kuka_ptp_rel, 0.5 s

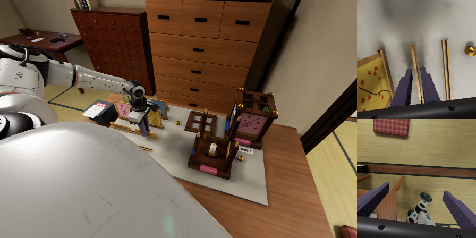R joints 154 58 -137 56 -72 115 -126, 400 -570 501, 0 0 -100, -91 -41 0, 128. L joints 89 86 -122 94 -92 57 -52, 342 529 43, 0 0 -100, -88 -48 0, 20. Torso joints 391. Base. Head 46 45. Camera 126 59 623, 49 52 -70, 73 -69 0

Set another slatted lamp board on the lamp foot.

L: PTP_REL {A1 -0.24, A2 -0.18, A3 -0.13, A4 -0.21, A5 0.08, A6 -0.38, A7 -0.04}
L: GRIP(0.0)
